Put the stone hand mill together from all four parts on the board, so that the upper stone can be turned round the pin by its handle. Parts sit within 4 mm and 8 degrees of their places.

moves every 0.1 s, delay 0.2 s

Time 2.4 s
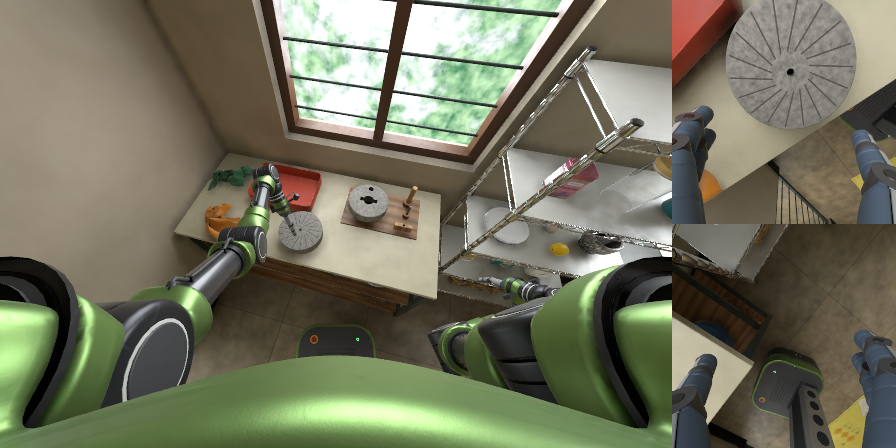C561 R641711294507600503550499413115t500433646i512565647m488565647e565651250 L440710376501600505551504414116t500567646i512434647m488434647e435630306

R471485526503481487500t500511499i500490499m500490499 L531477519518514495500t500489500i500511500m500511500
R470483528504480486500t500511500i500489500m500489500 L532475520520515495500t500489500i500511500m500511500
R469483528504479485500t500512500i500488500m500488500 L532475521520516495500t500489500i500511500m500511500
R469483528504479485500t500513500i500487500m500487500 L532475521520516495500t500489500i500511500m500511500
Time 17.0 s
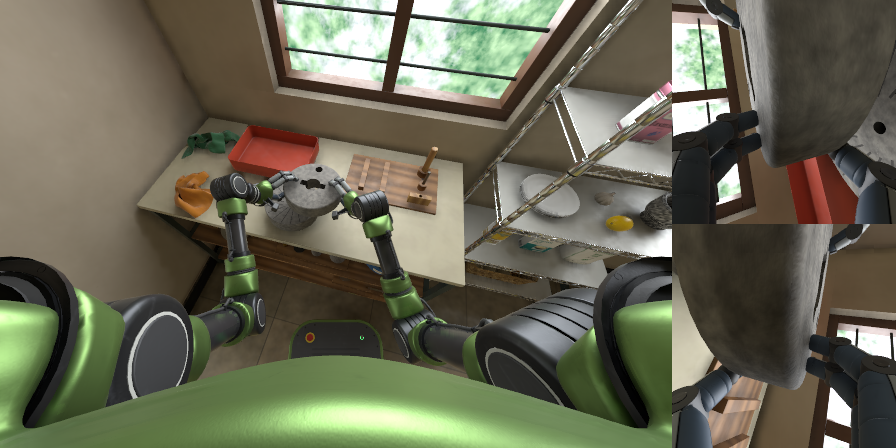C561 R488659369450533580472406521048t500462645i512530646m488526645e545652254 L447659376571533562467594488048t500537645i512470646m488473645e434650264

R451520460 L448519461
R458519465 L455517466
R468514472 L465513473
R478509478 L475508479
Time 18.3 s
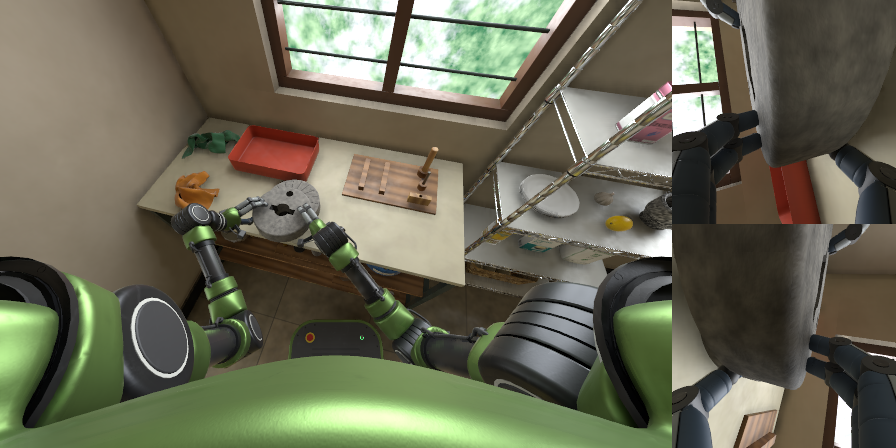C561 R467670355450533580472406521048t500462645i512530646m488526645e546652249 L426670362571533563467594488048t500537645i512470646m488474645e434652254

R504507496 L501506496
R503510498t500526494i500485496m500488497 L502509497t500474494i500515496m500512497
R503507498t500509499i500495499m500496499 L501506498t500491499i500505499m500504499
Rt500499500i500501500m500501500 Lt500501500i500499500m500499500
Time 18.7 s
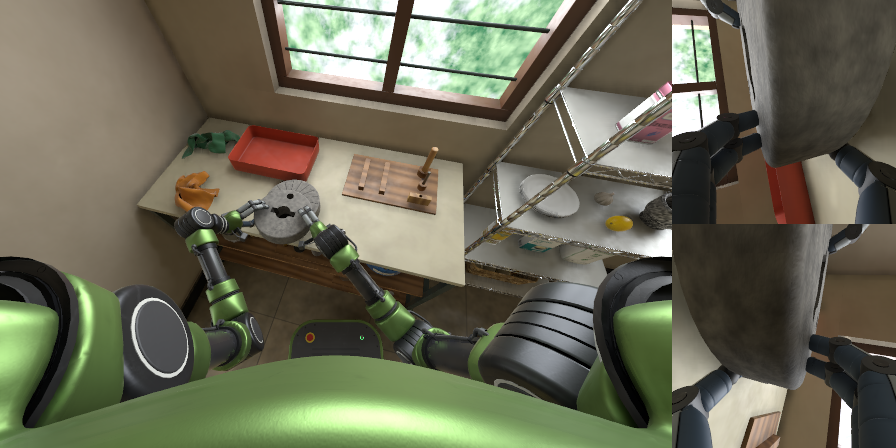C561 R468674355450532580472406521048t500462645i512530646m488526645e546652248 L426673361570533563467594488048t500537645i512470646m488474645e435652253

Rt500498500i500502500m500502500 L501500497t500501499i500498500m500498500
Rt500498500i500504500m500503500 Lt500501499i500496500m500496500
Rt500498500i500505500m500504500 Lt500501500i500495500m500495500
Rt500495500i500509500m500512501 Lt500504500i500491500m500489500
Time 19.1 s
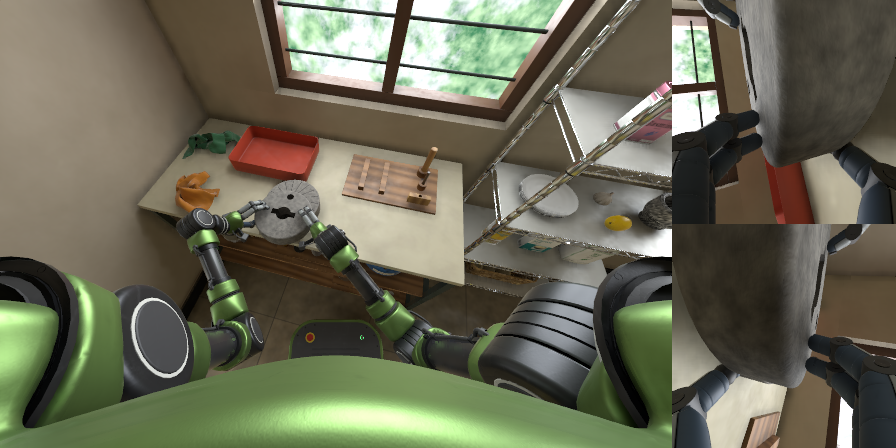C561 R467674356450533580471406520055t500458645i512532646m488529646e546652250 L426674362570533563466593488056t500542645i512468646m488471645e434652254

Rt500496500 Lt500505501m500490501
Rt500500501 Lt500503501m500492501
Rt500503500m500504500 Lt500498500
R502500498t500503500 L500499498t500496500
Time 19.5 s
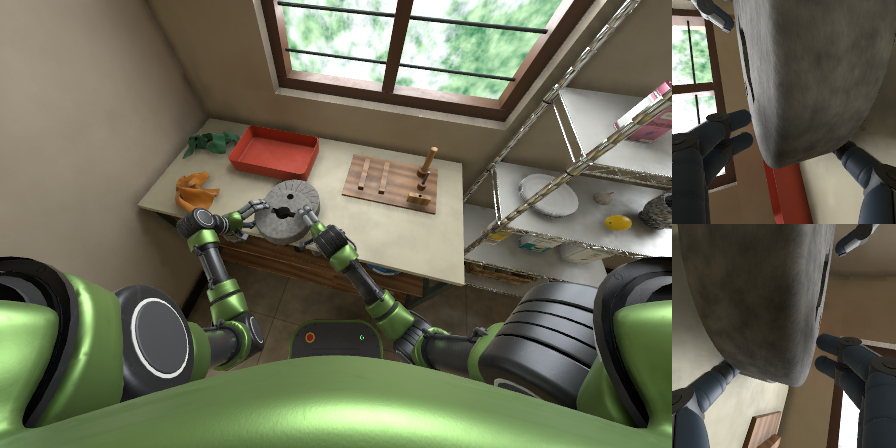C561 R468675356450534580470407521066t500456645i512540646m488540646e546652250 L426674362570534563465593488068t500545646i512460646m488460646e434652254

R506499491 L494499493m500499500
R510498482 L486498486
R512496472 L480496478
R510492466 L479492471
R501485460 L487485462
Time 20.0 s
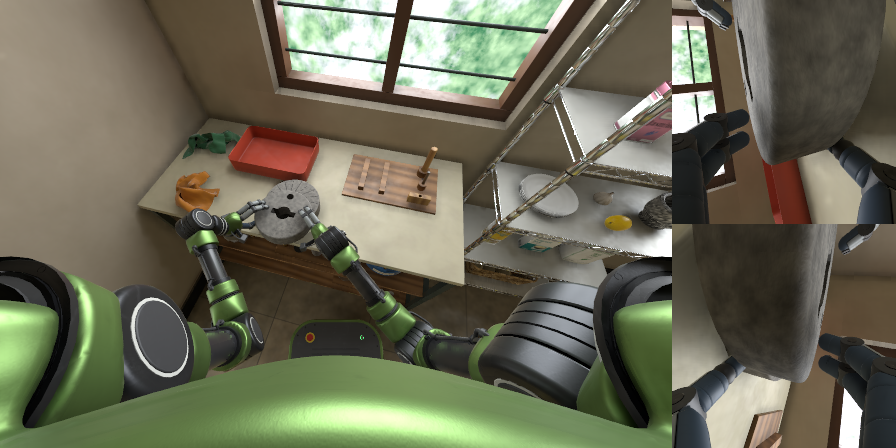C561 R470675352450534580470407521065t500458645i512540646m488540646e548653247 L422674359570534563465593488066t500542645i512460646m488460646e434652253

R490478456 L498478455
R478477455 L511476451
R469480458 L520479451
R469486466 L523485458
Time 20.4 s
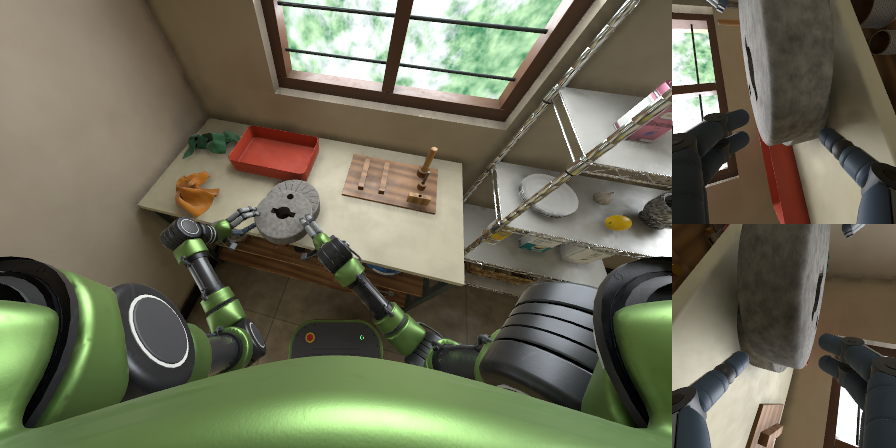C561 R469671342450534580470407521065t500458645i512540646m488540646e553652242 L419670349569534563465593487066t500542645i512460646m488460646e438653247

R473491476 L521490469
R483494491 L516494486
R492497505 L511497502
R500499518 L507498517
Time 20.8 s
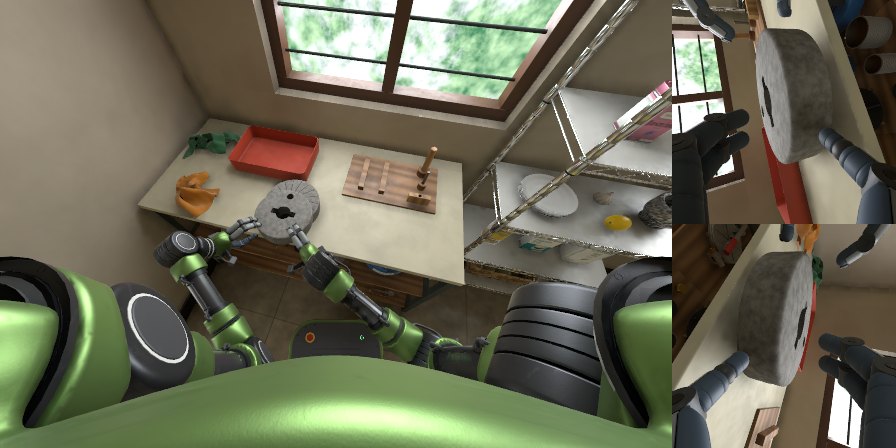C561 R459666332450534580470407521065t500458645i512540646m488540646e551653244 L426666337569535563465593487066t500542645i512460646m488460646e445652238

R504499527 L505499527
R505499533 L506499534
R506499537 L507499539
R507499544 L509500545
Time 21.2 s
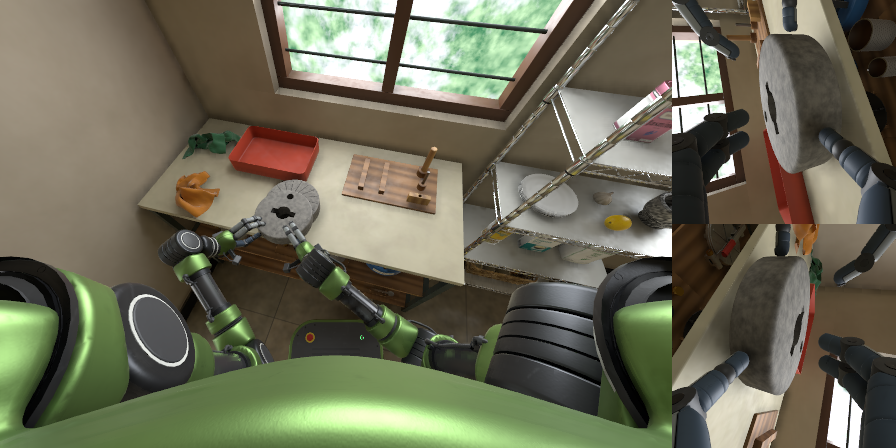C561 R459666337450534580470407521066t500457645i512540646m488540646e549653247 L428666341570535563465593487066t500543645i512460646m488460646e442652241

R507499548t500504501 L510501548t500497501
R506500545t500506501 L511502544t500495501
R504499540t500507501 L511501539t500494501
R503499533t500509501 L510501531t500493501
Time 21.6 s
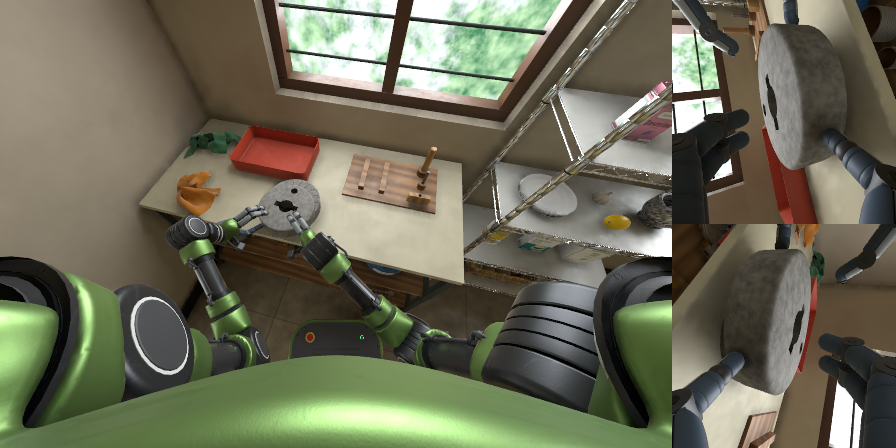C561 R462666348450536579469408523071t500453645i512540646m488540646e544652252 L429665353569536563464592486070t500546645i512460646m488460646e437653250

R502498527t500510501 L509500525t500492501
Rt500512501 L508500517t500491501
R499498513t500512501 Lt500490501
Rt500513500 Lt500489500
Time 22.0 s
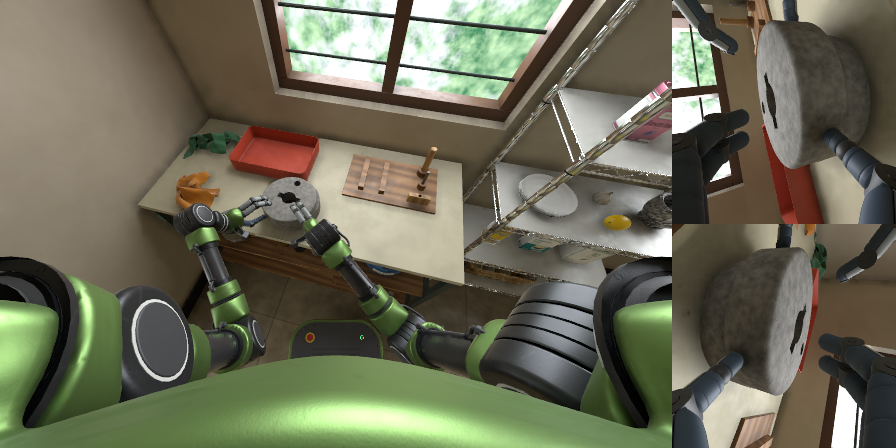C561 R463666356451537579469408523071t500452645i512540646m488540646e542652255 L430665361569537563464592486070t500547645i512460646m488460646e435652255

R498498507t500514500 L506500505t500489500
Rt500515500 Lt500488500
Rt500515500 Lt500488500
Rt500515500 Lt500488500
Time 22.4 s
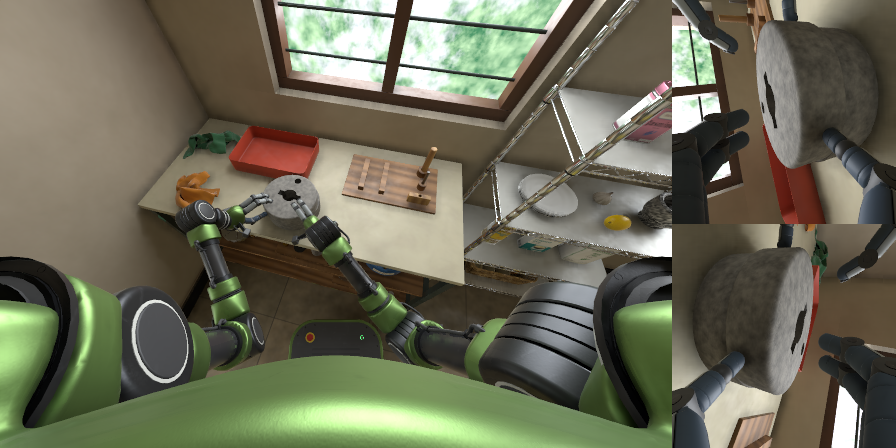C561 R464667357451536579468408523069t500454646i512540646m488540646e541652255 L430666362568536563464592486068t500545646i512460646m488460646e435652255

Lt500488500
Rt500514499
hold
Rt500513499 Lt500490499
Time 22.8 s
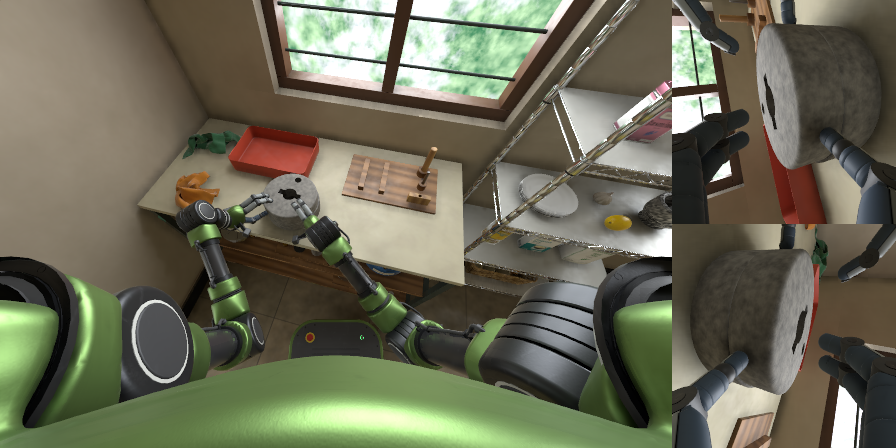C561 R464667357451536579468408522066t500457646i512540646m488540646e541652255 L430666362569536563464592487065t500542646i512460646m488460646e435652254

hold
Rt500512499
R498496503
R498496505 Lt500493499
R499496507t500511499
R499496508 Lt500494499
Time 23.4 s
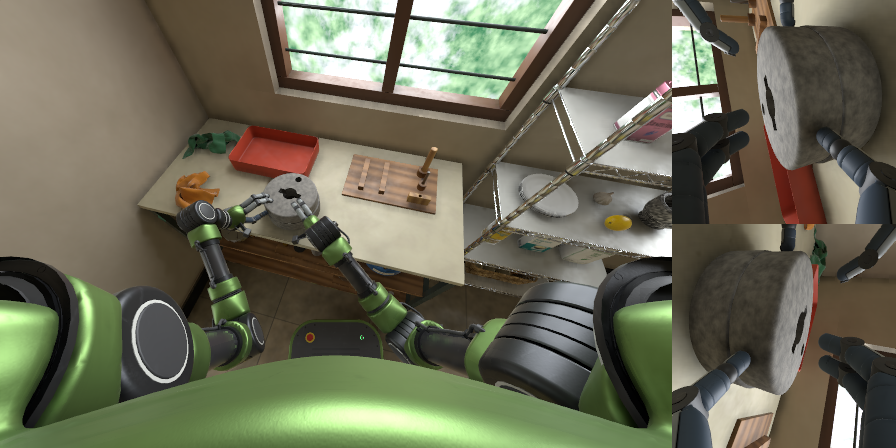C561 R463667357451536579469408522064t500459646i512540646m488540646e541652255 L431666362569536563464593487063t500540646i512460646m488460646e435652254

L504499500t500495500
Rt500510499
Lt500498500
Rt500509499 Lt500499500
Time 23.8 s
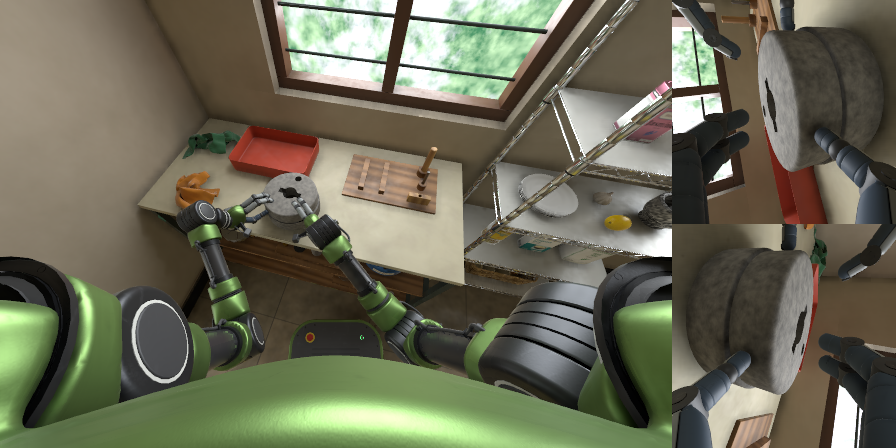C561 R464667359451536579469408522063t500460646i512540646m488540646e541652256 L431666363569535563465593487061t500538645i512460646m488460646e435652255

R498496503
Rt500508499 Lt500501501
R499496501t500509499i500496500m500496500 L501499499500500499500
R504495495501501502500t500513500i500488501m500488500 L497498496499497497500t500502501
R510494488500503503500m500488500 L493496493498494495500t500495500i500504500m500504500
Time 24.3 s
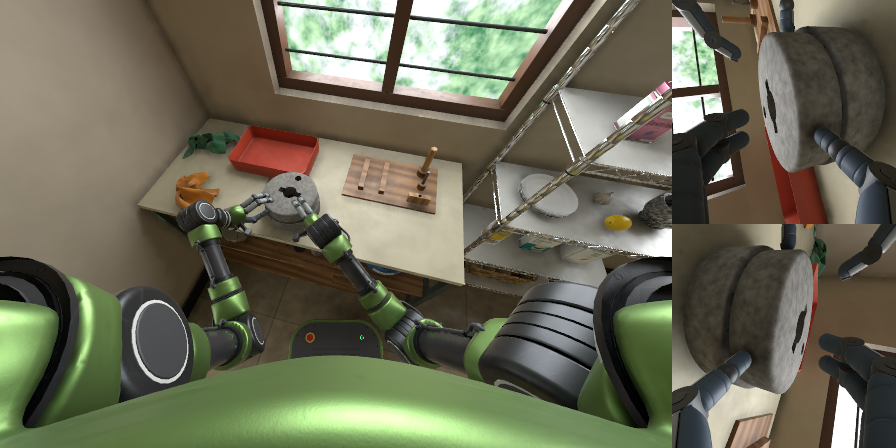C561 R464667359450535579469407522062t500460645i512540646m488540646e541652256 L431665363569535563465593487062t500539646i512460646m488460646e435652255

R517491483497508505500t500512500i500488500m500488500 L490493493495489492500i500505500m500505500
R524489481494514507500t500502500i500497500m500498500 L489489494494485489500i500505500m500505500
R529487489492518509500t500511497i500490498m500491498 L490487496492482487500i500505500m500505500
R534489499490520509500t500503500i500497500m500497500 L491486497492480486500t500499500i500501500m500501500
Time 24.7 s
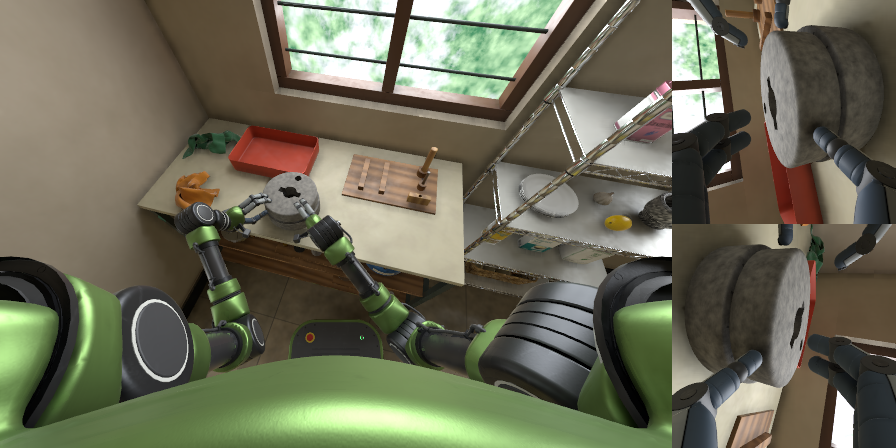C561 R467665356453535581473407525038t500472645i512528647m488528647e544652252 L429664361567533567471594482055t500535646i512463646m488463646e435652252

R538492510490521510500t500503500i500496500m500496500 L491487498491480486500t500492499i500505500m500505500
R540494517490522510500t500503500i500496500m500497500 L491487499491480486500t500499500i500503500m500503500
R542495521490522510500t500515495i500488497m500489497 L492488498490480485500t500495499i500505500m500505500
R543495523490522510500t500502500i500498500m500498500 L493488498490480485500t500503500i500501500m500501500
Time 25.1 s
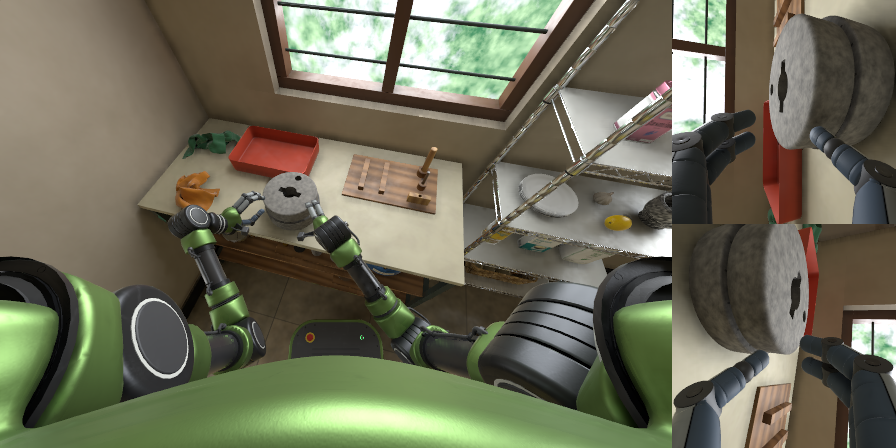C561 R477662356467539586489408538029t500477645i512523646m488524646e544652252 L426660361556530577490595470047t500530645i512467646m488467646e436652251

R543496523489522510500t500495502i500503501m500502501 L494489498490481485500
R543496523489522510500 L495489498490481485500i500499500m500499500
R543497523489522510500 L497490498490481485500
R544497523490522509500 L498491498490481485500
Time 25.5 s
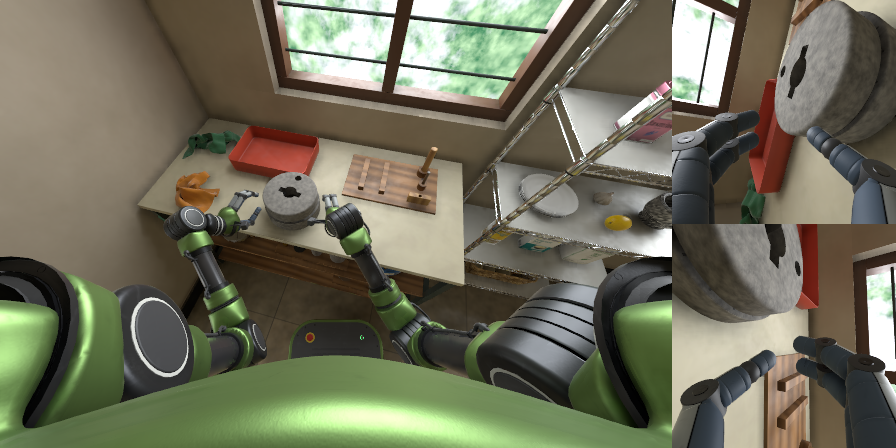C561 R490661363482546587508413548023t500480645i512520646m488520646e543652256 L423657361544531584512591460046t500532645i512469646m488469647e436652250

R544497522490522509500 L500491498490481485500
R544497522490522510500 L501492498490481485500
R543497521490522510500 L502492498490481485500
R543498521490522510500 L502493497490481485500
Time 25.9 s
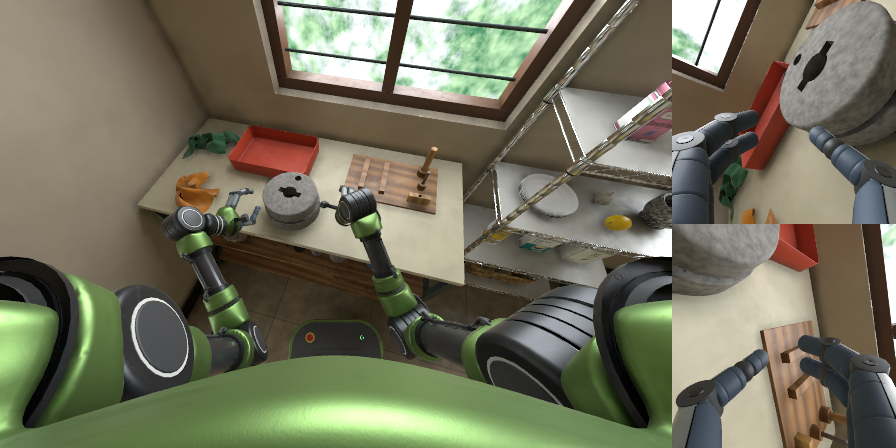C561 R504661370497555584529420553028t500477646i512522647m488522646e542651262 L422655360532534588535583456047t500533645i512468646m488468647e437652248

R543498521490522510500 L503493497490481485500
R543498520489522510500 L504494497490481485500
R543498520489521510500 L505494497489482485500
R543498519489521510500 L506494497489482485500
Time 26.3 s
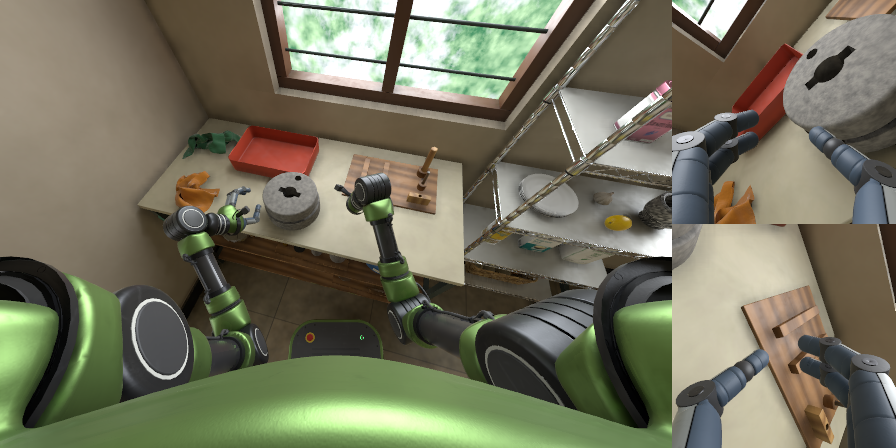C561 R517660377509564576549430552028t500477646i512522647m488522646e543649270 L422653360519540590556571457047t500533645i512468646m488468647e438653247

R543498519490522509500 L506494497489482485500
R543498519490522509500 L507494496489482485500
R543498518490522510500 L507495496489482485500
R543498518490522510500 L507495496488482485500
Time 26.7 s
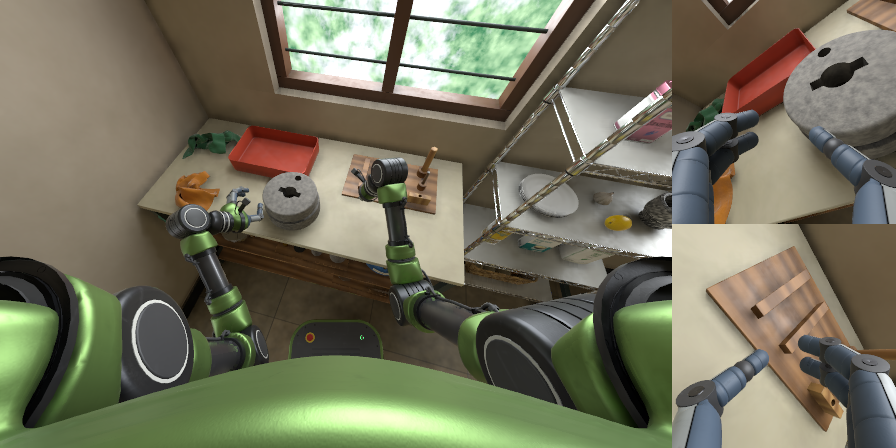C561 R530660383518574565567442547028t500477646i512522647m488522646e544646279 L423651359509548587574555462047t500533645i512468646m488468647e438653247

R542498517490522510500 L508495496488482484500
R542498518490522510500 L508495496488483484500
R541499517490521510500 L508495495488483484500
R541499517490521510500 L509495495488483484500
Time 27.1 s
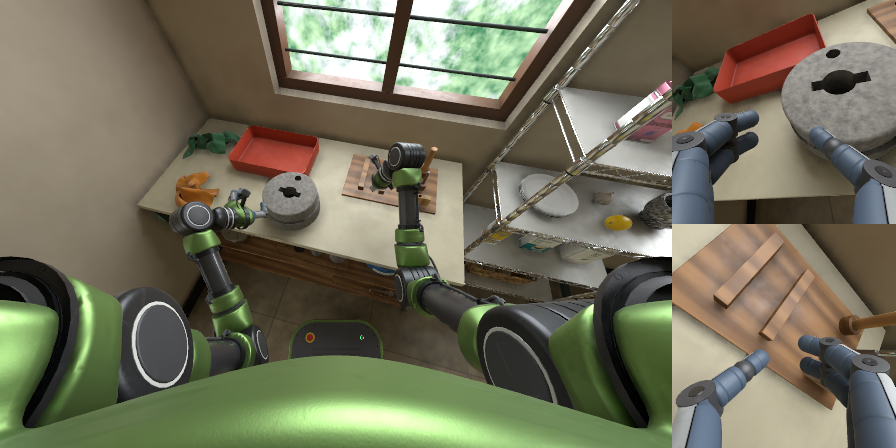C561 R543660388524582552582455535028t500477646i512522647m488522646e548642288 L425650358501558582588538472047t500533645i512468646m488468647e438653248

R541499516489521510500 L509495494488483485500
R541498516489522510500 L509495494487483485500
R540498516490522510500 L510495494487484485500
R540498516490522509500 L510495495488484485500
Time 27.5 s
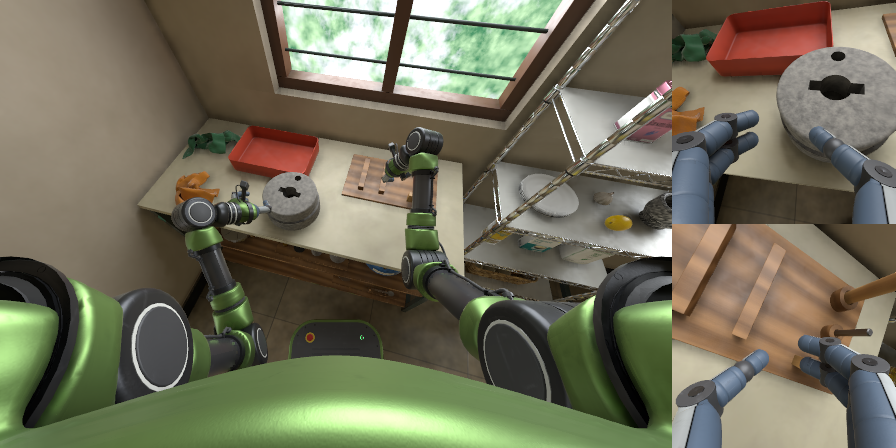C561 R555660393524590536592467519028t500477646i512522647m488522646e554636298 L428649357498568574597520485047t500533645i512468646m488468647e437652249

R539498516490522509500 L508496495490487487500
R539497516490521509500 L506496496492490490500
R539497515490521510500 L504498497495494494500
R538497515490521510500
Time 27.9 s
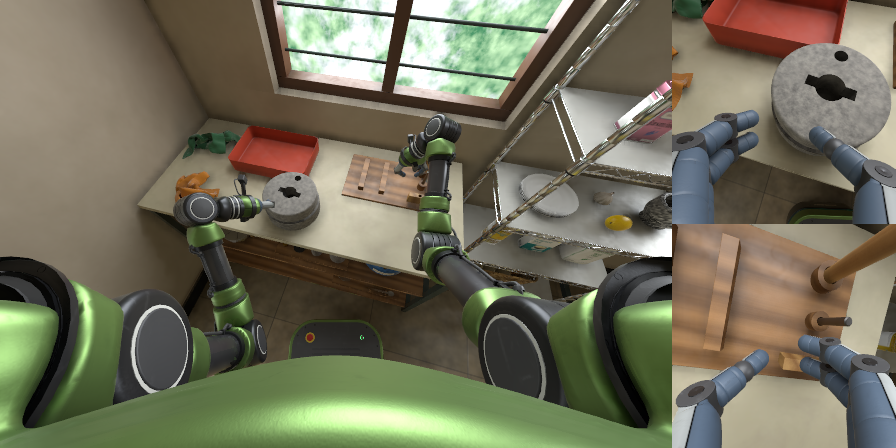C561 R569660399521596518598479497028t500477646i512522647m488522646e560629307 L430648355498577563600503500047t500533645i512468646m488468647e437652251

R537498514490521510500
R535498513491520509500
R529498511493517507500 L500499499
R522497508495513505500
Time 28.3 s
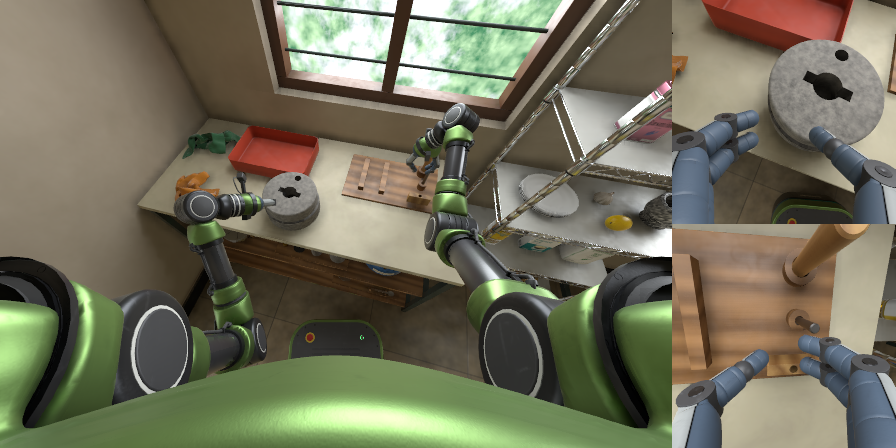C561 R579660403514599505597487480028t500477646i512522647m488522646e568618315 L431648355498579561600500503047t500533645i512468646m488468647e436652252

R513497504497508503500
R507498501498504502500
R502499500
hold
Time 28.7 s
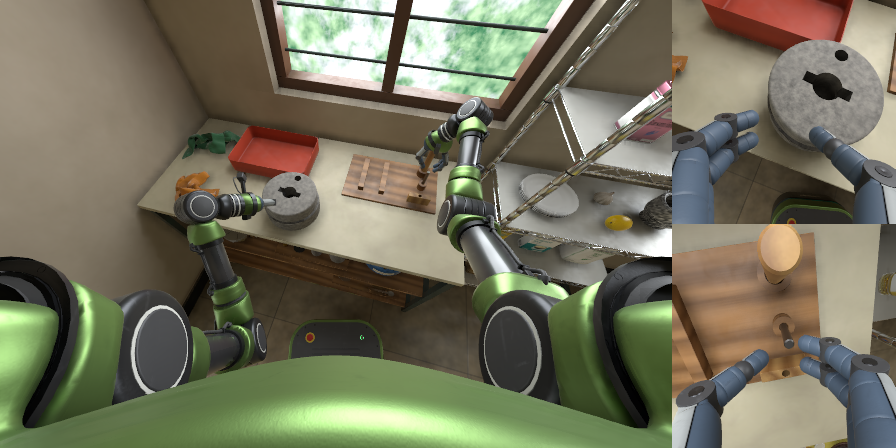C561 R585660405509600498594491468028t500477646i512522647m488522646e572612319 L431648354498579561600500503047t500533645i512468646m488468647e436652251

hold
hold
R500505498
R500512498500501499500
R500519497
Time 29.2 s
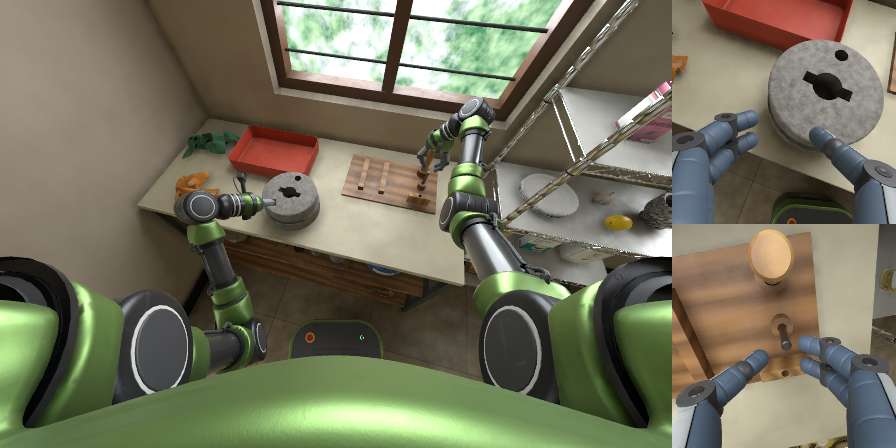C561 R586660406508600497594491467028t500477646i512522647m488522646e572612319 L431648355498579561600500503047t500533645i512468646m488468647e436652252

R499522498
R499521498
R499518498
hold
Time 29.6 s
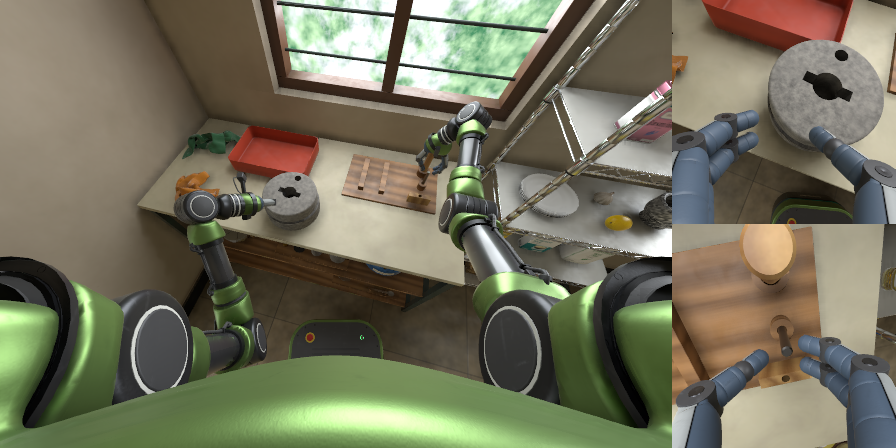C561 R586665405509600497594491466028t500477646i512522647m488522646e572613318 L431648355498579561600500503047t500533645i512468646m488468647e436652252

R500506499
hold
R500500499t500505500i500496500m500496500
Ri500495500
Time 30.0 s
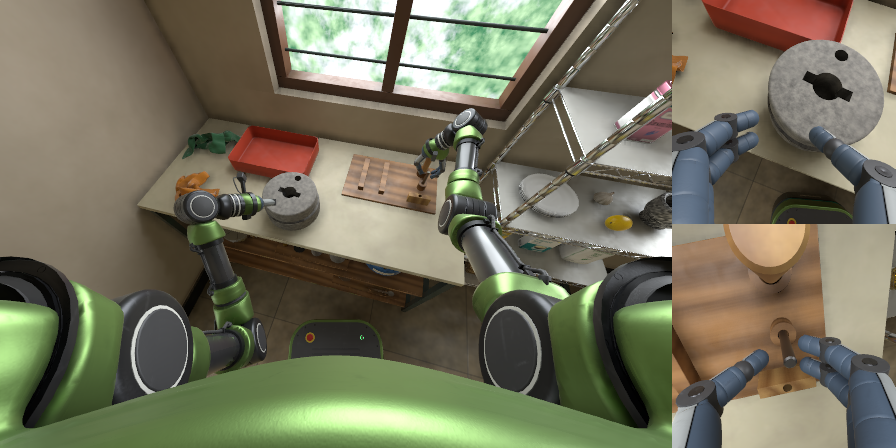C561 R586669405509600497594491466028t500477646i512522647m488522646e572613318 L431648355498579561600500503047t500533645i512468646m488468647e436652252

Rt500505500i500495500m500496500
Rt500505500i500495500m500496500
Rt500505500i500495500m500496500
Rt500505500i500495500m500496500
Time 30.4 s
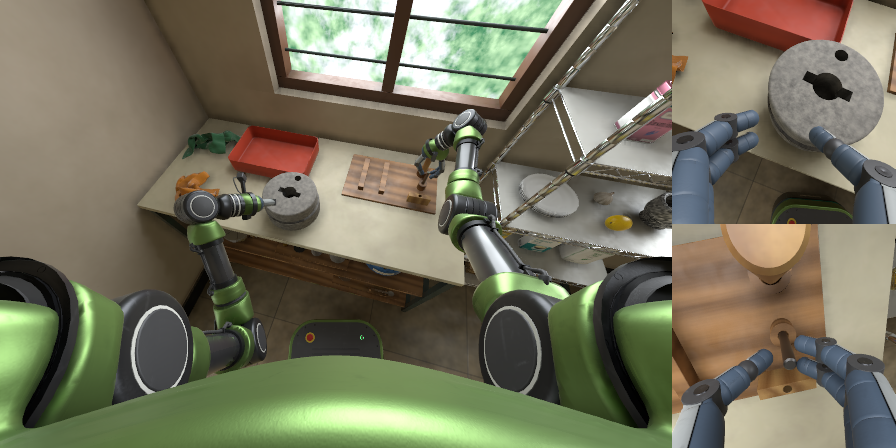C561 R586669405509600497594491466019t500482646i512517647m488518646e572613318 L431648355498579561600500503047t500533645i512468646m488468647e436652252

Rt500505500i500495500m500496500
Rt500505500i500495500m500496500
Rt500505500i500495500m500496500
Rt500505500i500495500m500495500
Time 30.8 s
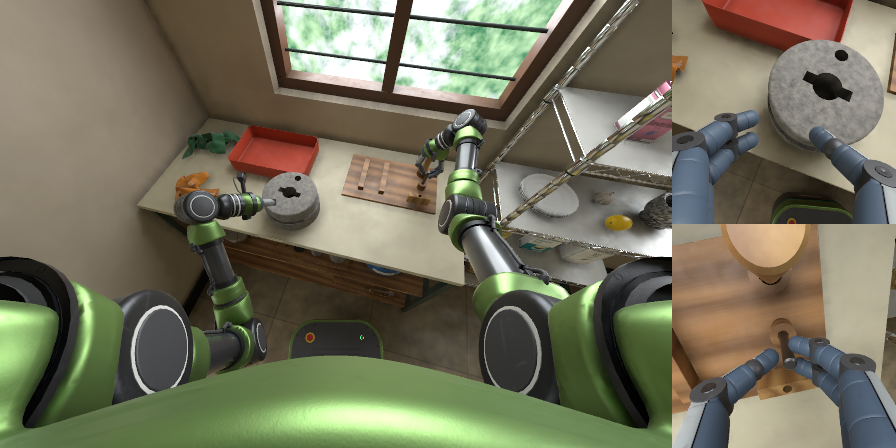C561 R586669405509600497594491466006t500489646i512511647m488513646e572613318 L431648355498579561600500503047t500533645i512468646m488468647e436652252

Rt500501500i500495500m500498500
Rt500503498i500498499m500498499
R499498499t500504497m500497498
R499492499t500506498i500498499m500496499
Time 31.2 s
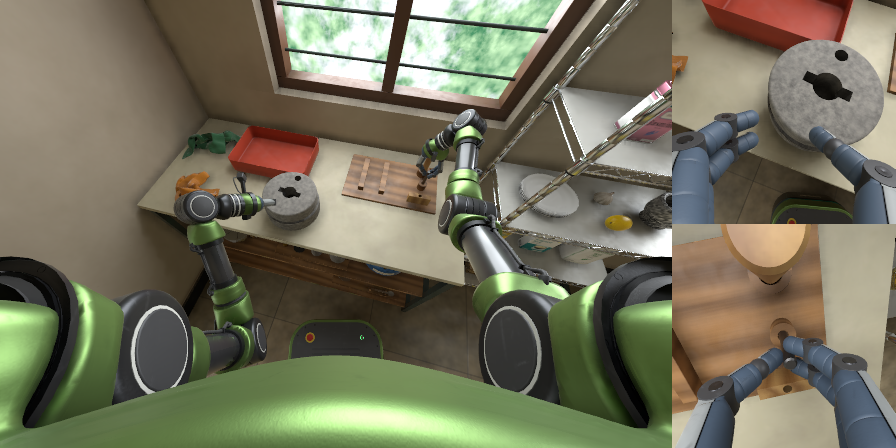C561 R586669405509600497594491466001t500491646i512507647m488511647e572613318 L431648355498579561600500503047t500533645i512468646m488468647e436652252

R499483499m500495499
R499474499i500497499
R500467498
R500462498
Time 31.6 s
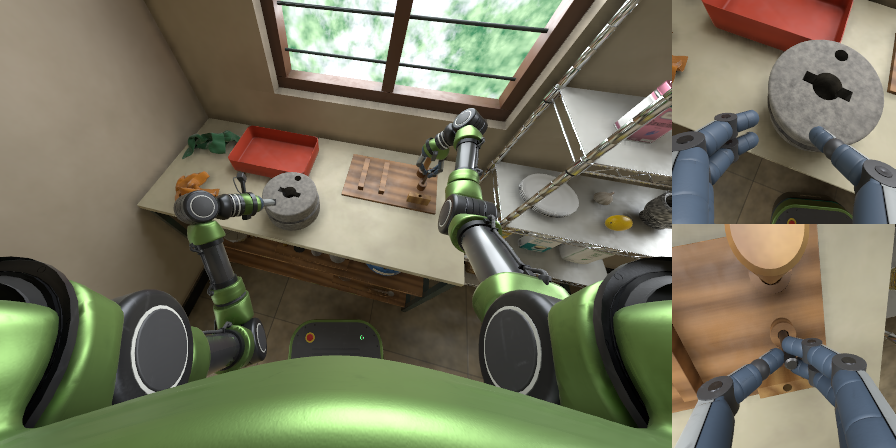C561 R586666405509600497594491466000t500492646i512507647m488512647e572613318 L431648354498579561600500503047t500533645i512468646m488468647e436652251

R500460498
R500464499
R499471499
R499481499
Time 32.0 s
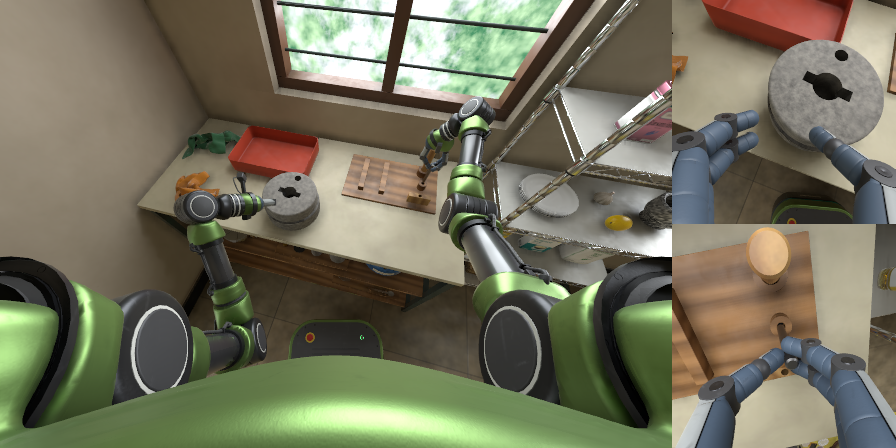C561 R586656405509600497594491466000t500492646i512506646m488512647e572612319 L431648355498579561600500503047t500533645i512468646m488468647e436652252

hold
hold
R500498499
hold
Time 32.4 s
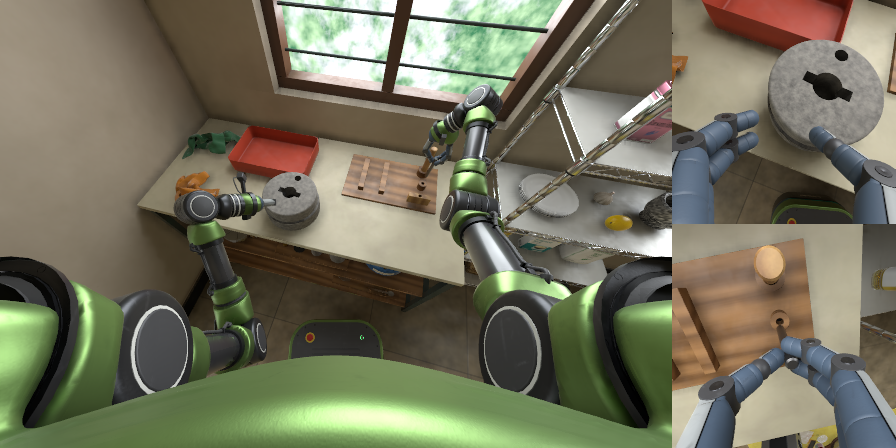C561 R586651405509600497594491466000t500492646i512506646m488512647e572611320 L431648355498579561600500503047t500533645i512468646m488468647e436652252

Ri500499500m500494498
R498499498
R486498496
R472496494500499500500
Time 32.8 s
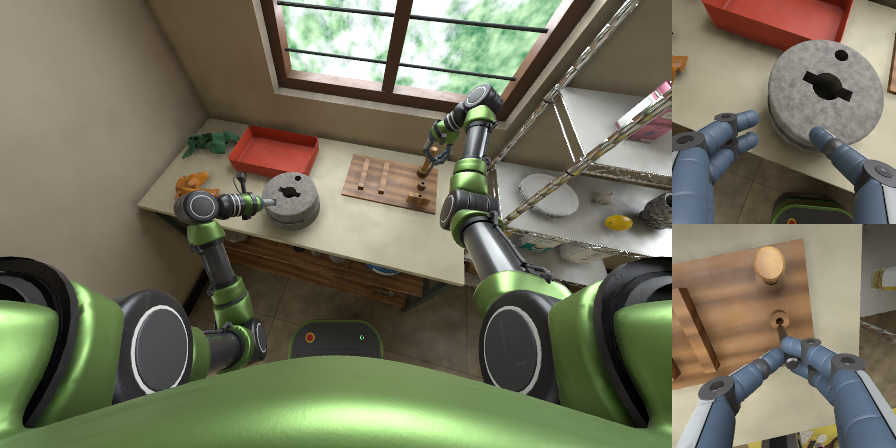C561 R586651405509600497594491466000t500492646i512506647m488511647e572611320 L431648354498579561600500503047t500533645i512468646m488468647e436652252

R453495491500498500500
R438493488500497500500
R428493486500496500500
R424493485
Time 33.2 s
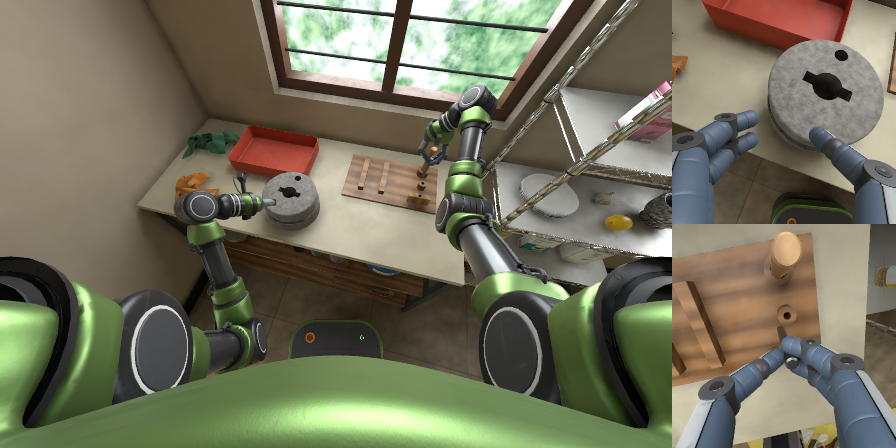C561 R575650403509600497594491467000t500492646i512506647m488511647e567615318 L431648354498579561600500503047t500533645i512468646m488468647e436652252

R423493485499497499500
R424493484499497499500
R424492485499496499500
R424493484
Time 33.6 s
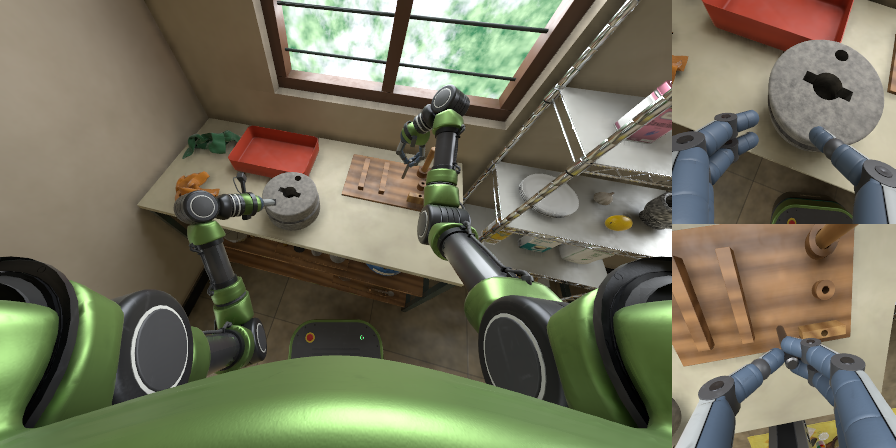C561 R552648399510599497595490471000t500492646i512506647m488511647e556621315 L431648355498579561600500503047t500533645i512468646m488468647e437652252

R423492485500496500500
R423493485
R424493485500496500500
R424493485499497500500
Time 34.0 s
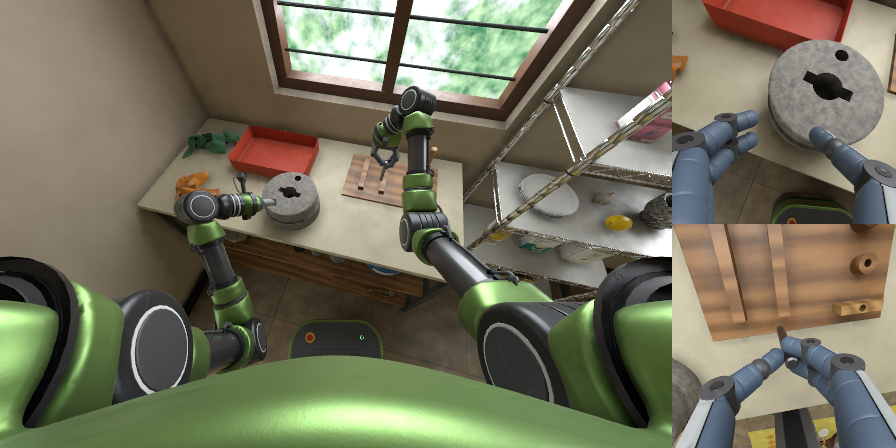C561 R529646395511599497596489475000t500492646i512506647m488511647e545623313 L431648355498579561600500503047t500533645i512468646m488468647e437652252

R424493485499496500500
R424492485
R424493485500497500500
R424493484500497500500
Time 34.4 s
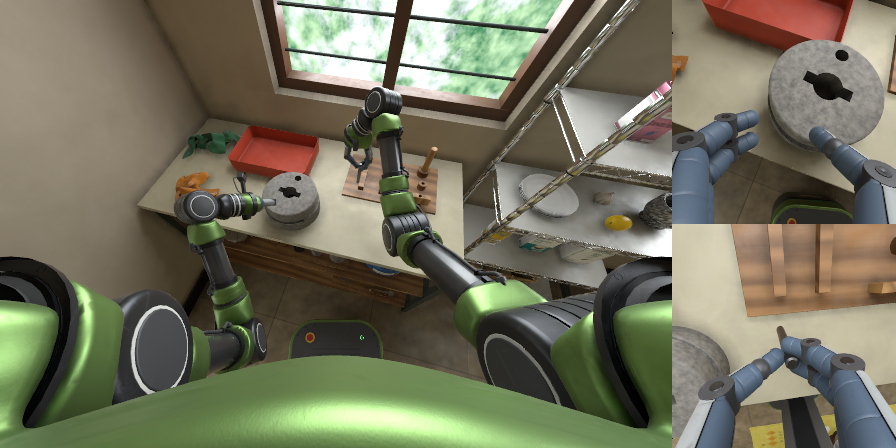C561 R508644391511599497597488478000t500492646i512506647m488511647e534623312 L431648355498579561600500503047t500533645i512468646m488468647e437652252

R424493484500496500500
R424492485500496500500
R424492485500496500500
R425493485500497500500
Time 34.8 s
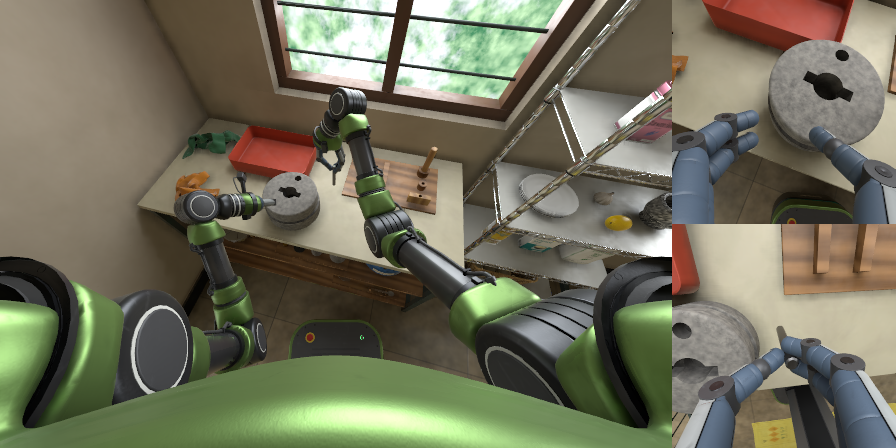C561 R482642386512599497598488482000t500492646i512506647m488511647e522619311 L431648355498579561600500503047t500533645i512468646m488468647e437652252

R428493485500497500500
R433496486500497500500
R445505488
R458516490500498500500
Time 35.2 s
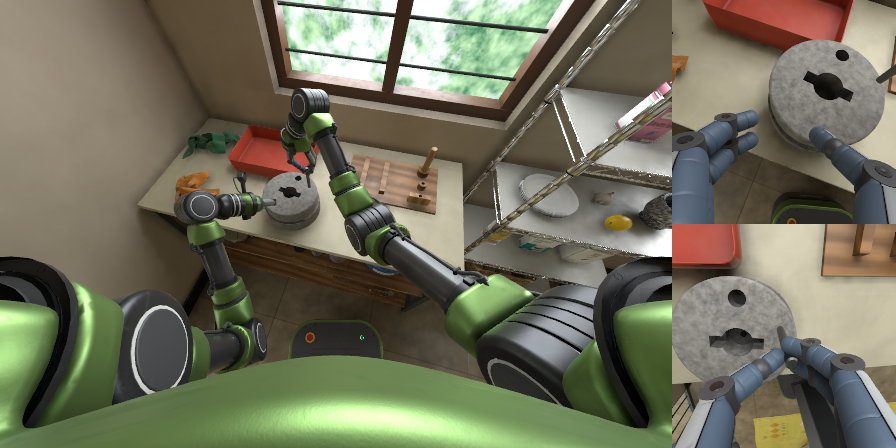C561 R462641383513599497598487485000t500492646i512506647m488511647e511613311 L431648355498579561600500503047t500533645i512468646m488468647e437652252

R475529494
R488538496
R496539498
R499534499
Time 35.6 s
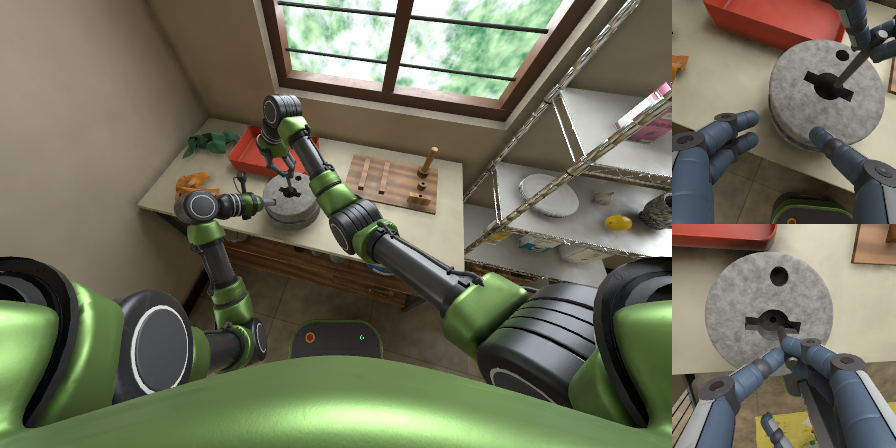C561 R449647380513599497598486487000t500492646i512506647m488511647e506610310 L432648355498579561600500503047t500533645i512468646m488468647e437652252

R500523499
hold
hold
hold
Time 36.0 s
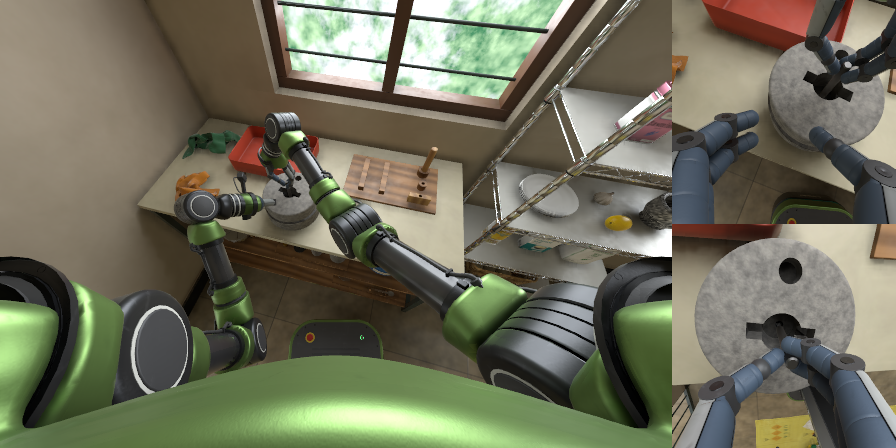C561 R448656380513599497598487487000t500492646i512506647m488511647e506612309 L431648355498579561600500503047t500533645i512468646m488468647e437652252

hold
hold
hold
R502499499
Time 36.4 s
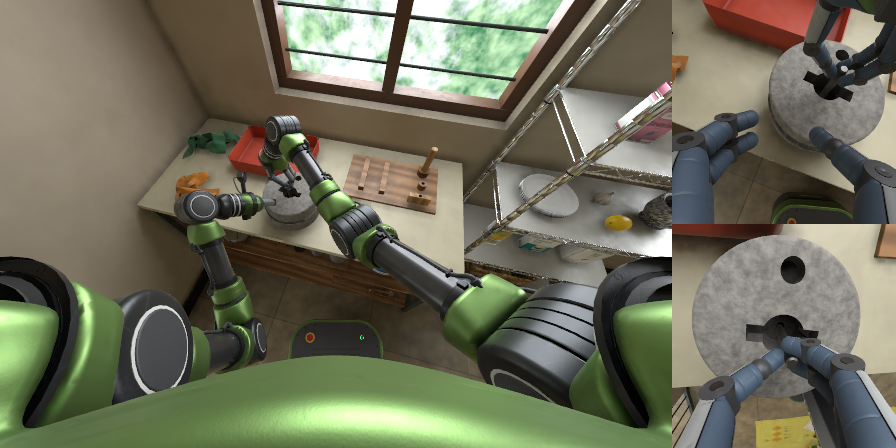C561 R448657380513599497598487487000t500492646i512506647m488511647e506613309 L431648355498579561600500503047t500533645i512468646m488468647e437652252

R503499499
hold
hold
hold
hold
